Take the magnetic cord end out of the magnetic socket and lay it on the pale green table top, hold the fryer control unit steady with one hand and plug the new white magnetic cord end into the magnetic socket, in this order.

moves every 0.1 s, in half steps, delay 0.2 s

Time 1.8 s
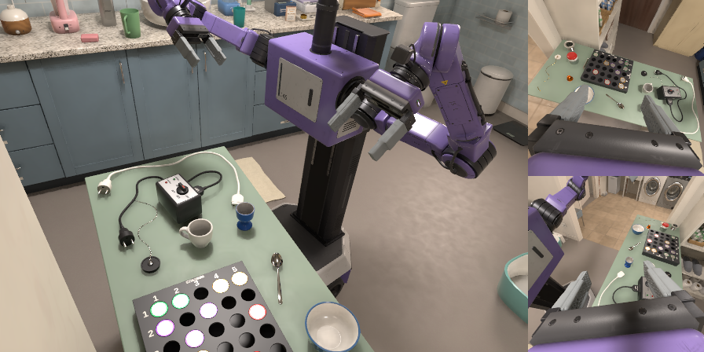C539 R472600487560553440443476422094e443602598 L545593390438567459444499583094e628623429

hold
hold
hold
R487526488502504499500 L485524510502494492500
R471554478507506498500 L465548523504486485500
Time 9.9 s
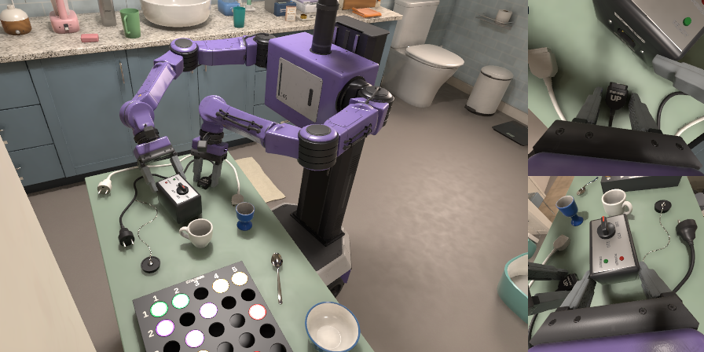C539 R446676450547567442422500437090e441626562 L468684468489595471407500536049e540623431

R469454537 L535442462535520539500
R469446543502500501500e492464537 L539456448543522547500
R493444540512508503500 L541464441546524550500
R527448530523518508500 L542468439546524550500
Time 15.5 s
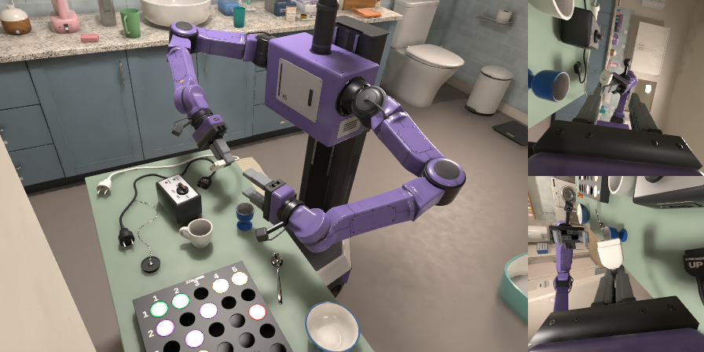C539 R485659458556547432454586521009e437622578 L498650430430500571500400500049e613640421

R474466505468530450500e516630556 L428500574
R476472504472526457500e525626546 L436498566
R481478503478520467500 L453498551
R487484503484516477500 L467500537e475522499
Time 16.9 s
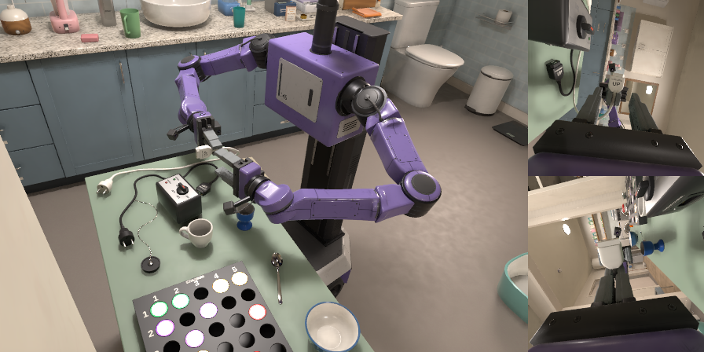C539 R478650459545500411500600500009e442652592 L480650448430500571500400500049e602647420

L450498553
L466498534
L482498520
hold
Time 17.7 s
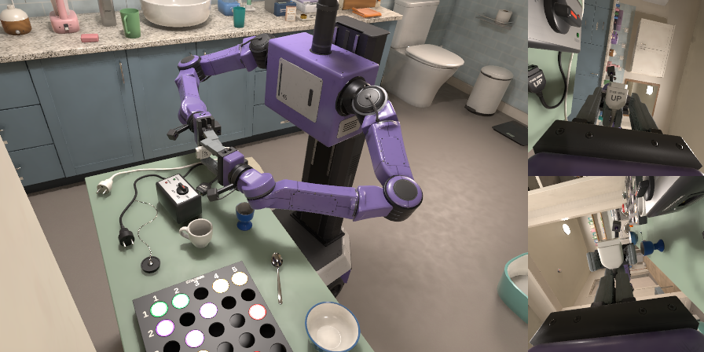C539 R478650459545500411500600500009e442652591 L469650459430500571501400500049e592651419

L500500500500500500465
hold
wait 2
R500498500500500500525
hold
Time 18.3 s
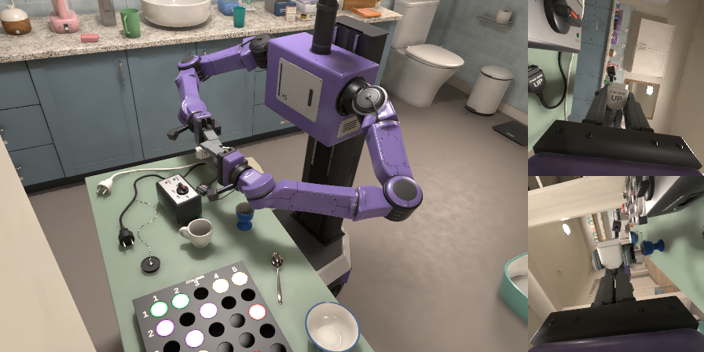C539 R479650459545500411500600500009e442652591 L469650459430500571501400500033e592651419

hold
hold
R495500511
R483500533
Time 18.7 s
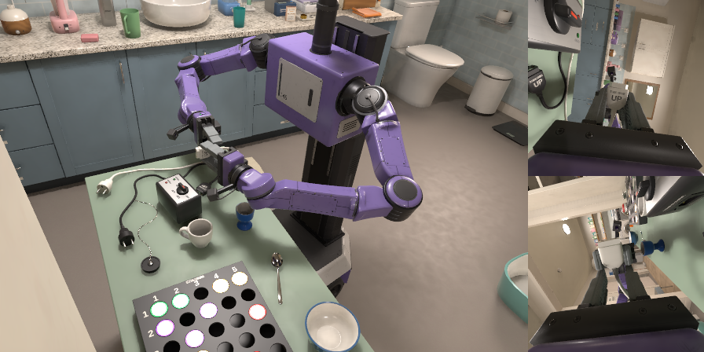C539 R479650459545500411500600500034e442651591 L469650459430500571501400500033e592651420

R470504548498496508500
R457508550494488523500
R451514536491480541513 L499504502493500496500
R451518513490474553500 L499514502481498486500
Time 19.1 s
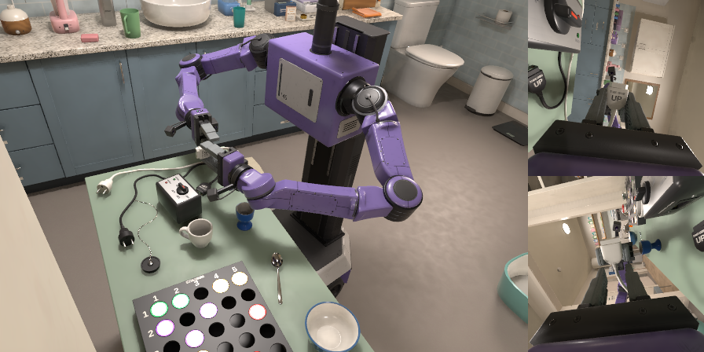C539 R474650466547501412495600499034e443652598 L469650459430500571501400500033e592651419

R453520498488472559509 L501524502465496476500
R458520488488472559500 L503532503453494468500
R458520488488472559506 L506536502445492464500
R458520488488472561500 L506538502444492464500
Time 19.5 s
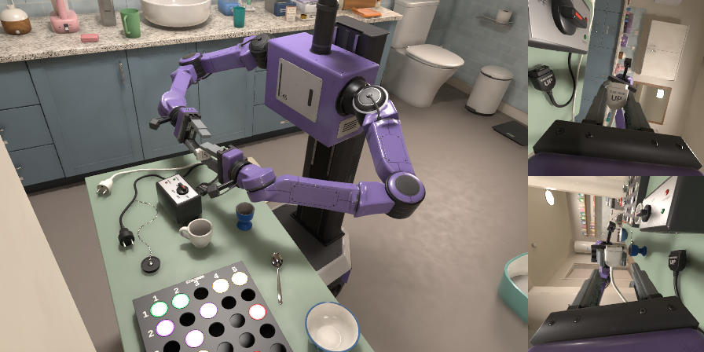C539 R466654467558512419464593489054e442650595 L469654460430519568490402516033e592644417

R456522488488472561507 L506538500442492463500
R456522486488472561500 L506536500442492463500
R454522485488472561507 L505536497440492461500
R454522487489472561500 L507534496440492461500
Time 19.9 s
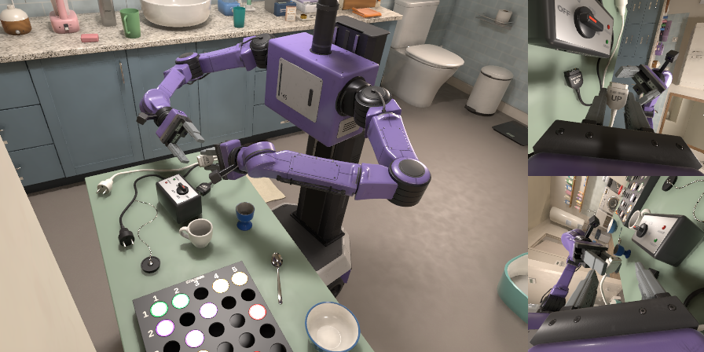C539 R460657465563526427440577476067e440647589 L470659460434550556472414542033e590635415

R452522487489472561507 L508534494440490461500
R452522487489472561500 L510532494440490463500
R452522485488472561507 L510530494440492463500
R450522484488472559500 L510528494440492463500e413436524
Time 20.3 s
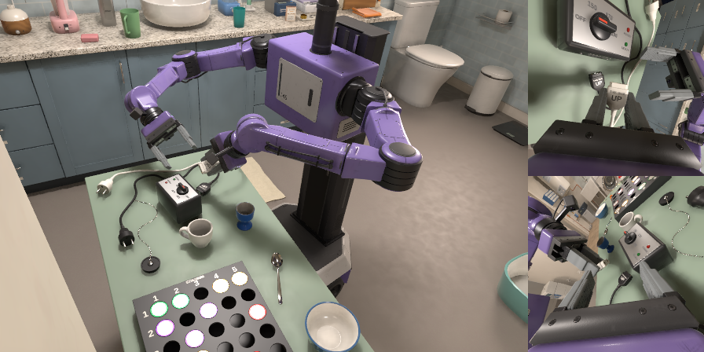C539 R451661462561546436422545457081e439641579 L472666459448581527450446568033e579621415

R452522487489474557504 L510524494444492464500
R456518488490478551500 L510520494449492467500
R465514491492482543500 L507516496460494472500
R475510493493486531500 L507512498470496479500
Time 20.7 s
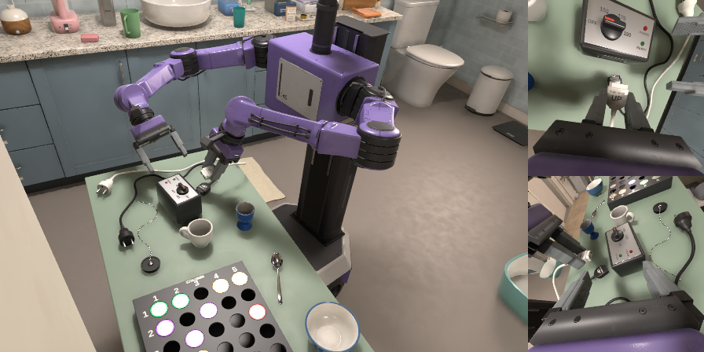C539 R443665460553561441420514442092e439636572 L473671458466594495439482577033e565610420

R483506495497492520500 L504508499481498486500
R491504495497496512500
L502502501495500496500
hold
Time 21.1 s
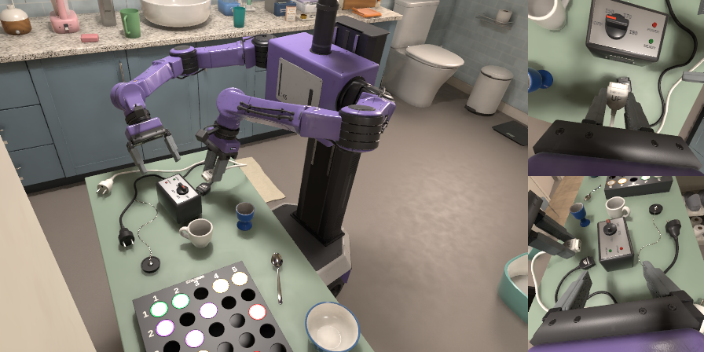C539 R439666459548566442422501437092e439634570 L474672458475595482437498577033e558606423

hold
hold
R518522480 L495520496
R534544460 L489538489
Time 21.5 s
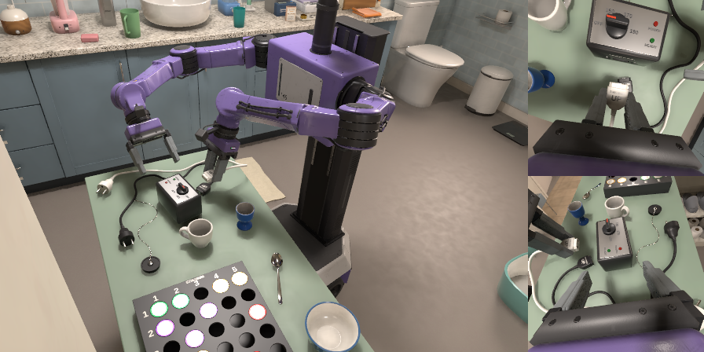C539 R439667458547567442422500437092e439634570 L474672458476595480437500577033e557605424

R541556449 L482550483
R533550455 L477548477
R522534473 L475532477
R512518487 L475514479
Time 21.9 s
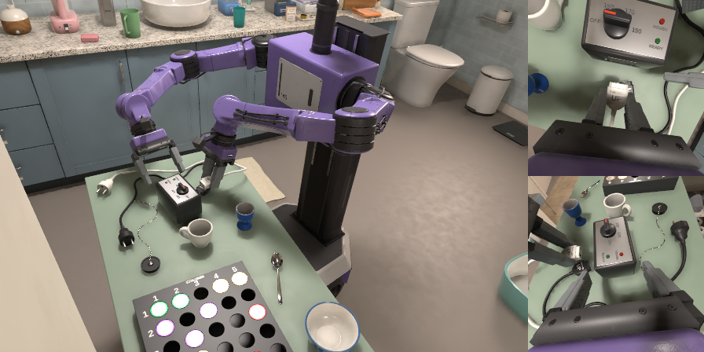C539 R444673452547567442422500437092e440636566 L472678456476595481437500577033e556608424

L483502487
R502502499 L491500494
hold
R500500500500500500460
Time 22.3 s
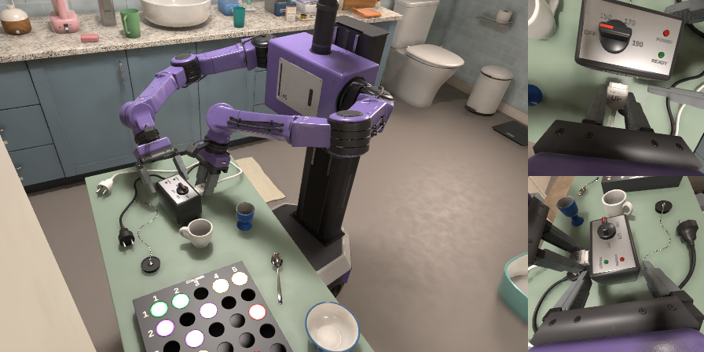C539 R446677450547567442422500437092e441638563 L468681453476595481437500577033e554610424

R500500500500500500460
R500500500500500500460
R500500500500500500490
R500500500500500500490
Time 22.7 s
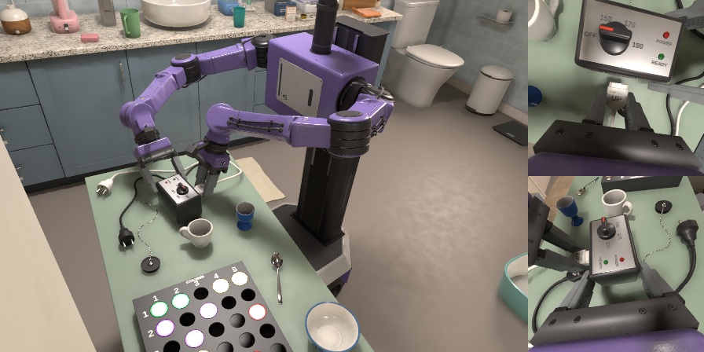C539 R446677450547567442422500437080e441638563 L468681452476595481437500577033e554610424

R500500500500500500490
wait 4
L497500497498500499500
L491500495
L489500493
L488500492498498501500
L490500491
L490500491
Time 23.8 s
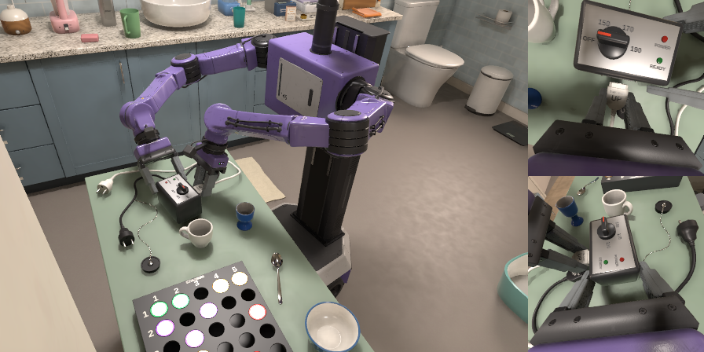C539 R446677450547567442422500437080e441638563 L467681452476595480437500577033e553610425

L492500492
L491500494
L491500494
L493498494
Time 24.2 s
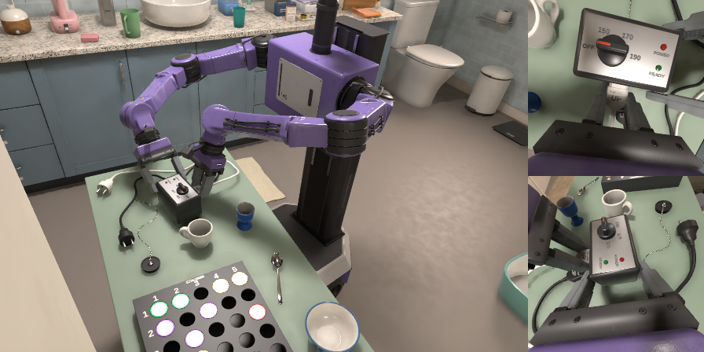C539 R446677450547567442422500437080e441638563 L465681450476595479436500577033e552610425

L495498496
L497498497500500500500
L500498500
L505498504
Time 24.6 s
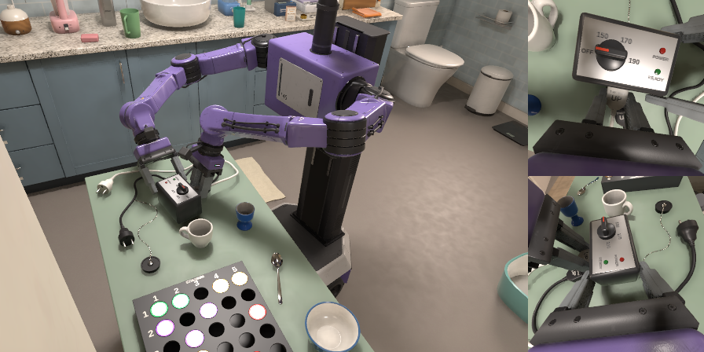C539 R446677450547567442423500437080e441638563 L464681450476595480436501577033e551611425

hold
hold
hold
hold
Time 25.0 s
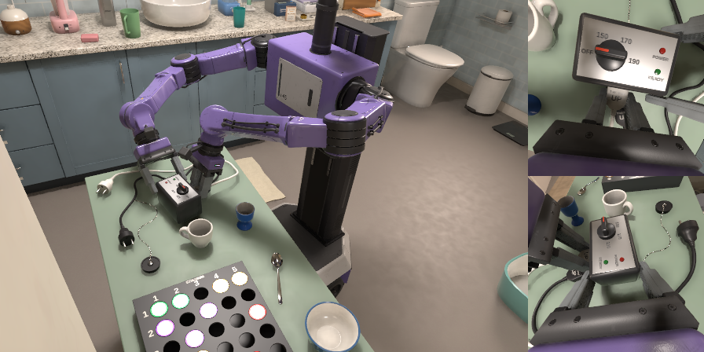C539 R446677450547567442423500436080e441638563 L465681450476595480436500577033e552610425

hold
L501500502
L500500500499500502516
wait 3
R500500500500502500514 L500496500
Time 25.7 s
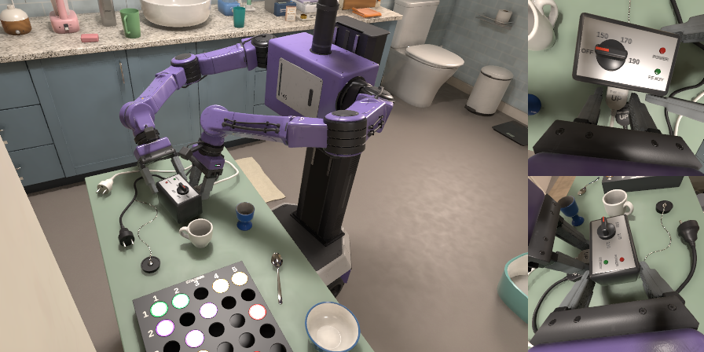C539 R446677450547567442423500437080e441638563 L465681450476595480436500577049e552611425

L505478505
R499496502 L510456509498500499507
R487480517 L515432514
R475458532 L519418515500500500509
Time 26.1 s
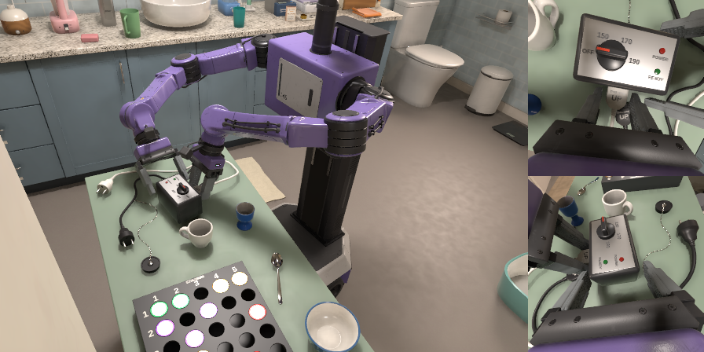C539 R446677450547567442422500437094e441638563 L465680450475595479436500577056e553609425

R462438548 L520408518
R458422555 L522402518501500498510
R453408558 L522396518
R455404558 L520402518
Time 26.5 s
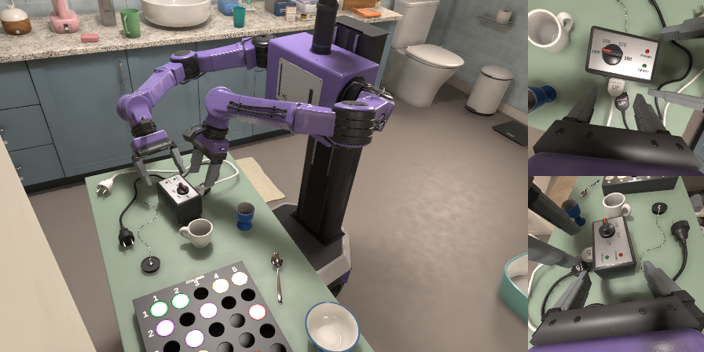C539 R442670455547567442422500437094e439634569 L468666453475595479436500577075e556602426

R468428541 L515430512
R483460522 L507464506
hold
hold
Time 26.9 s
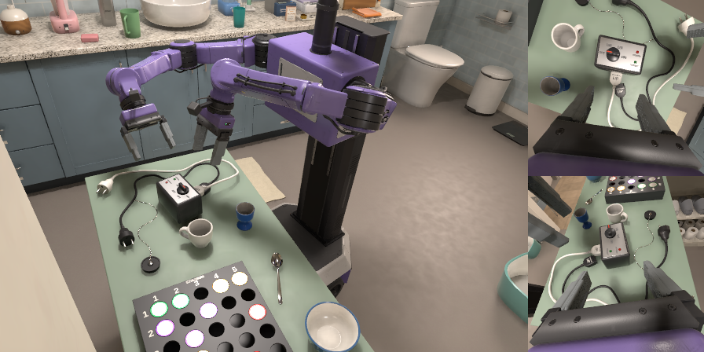C539 R435656463546567442422500437094e438629574 L471651455476595479436501577075e559596427

L500500500
hold
hold
hold
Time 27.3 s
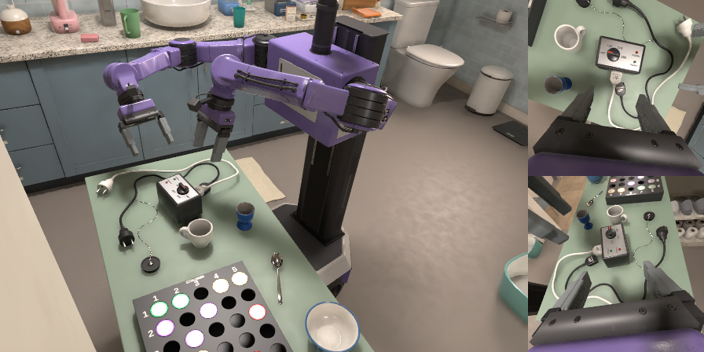C539 R434655464547567442422500437094e438628574 L471650455476595479436501577075e559595428

hold
hold
hold
hold
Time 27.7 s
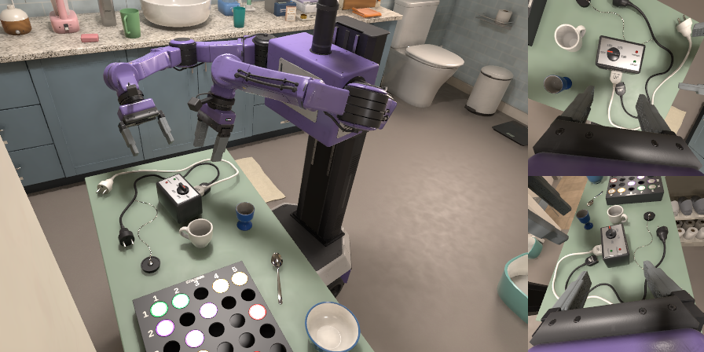C539 R434655464547567442422500437094e438628574 L471650455476595479436501577075e559595428

hold
hold
hold
hold
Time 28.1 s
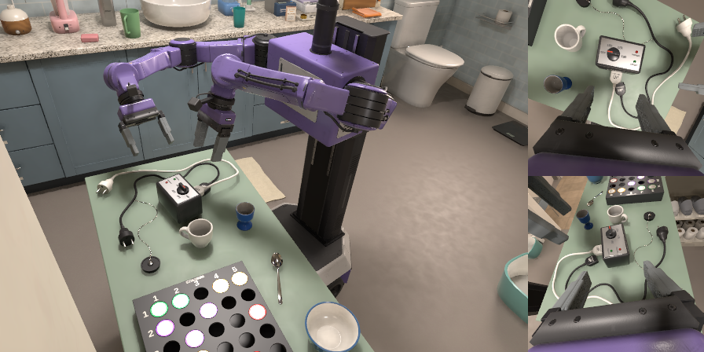C539 R434655464547567442422500437094e438628574 L471650455476595479436501577075e559595428

done
